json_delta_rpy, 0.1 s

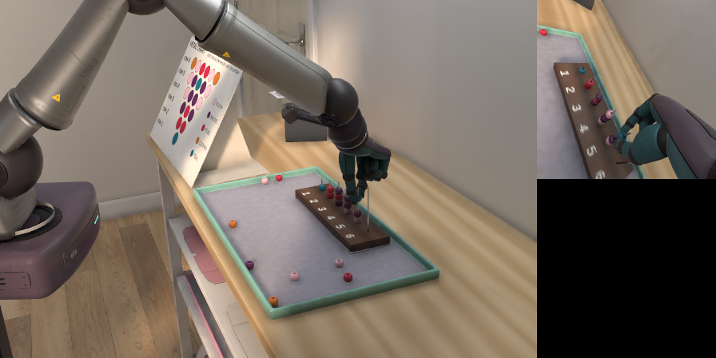R 612 209 86, 0 -1 -100, 51 86 -1, 3, tips 15 35 124, 15 60 125, 7 45 62, -11 42 56, -22 42 50. Camera 521 -921 598, -6 92 -39, 100 4 -5

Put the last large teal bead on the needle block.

{"arm": {"position": {"x": -0.3, "y": 0.0, "z": -2.2}, "grip": 0.00, "thumb": {"thumb_x": 0.4, "thumb_y": -4.6, "thumb_z": 1.0}, "index": {"index_x": -0.5, "index_y": 4.5, "index_z": 1.0}}}
